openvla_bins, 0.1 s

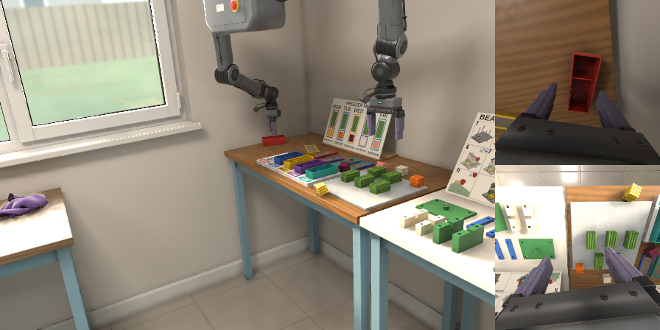R 457 -104 1377, 9 95 30, -60 -19 77, 94. L 142 -187 2280, 10 95 30, -5 -29 96, 72. Base. Camera 1400, -9 -95 -30

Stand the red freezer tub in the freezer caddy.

128 128 128 128 128 128 255 127 128 130 127 125 128 196 128 128 128
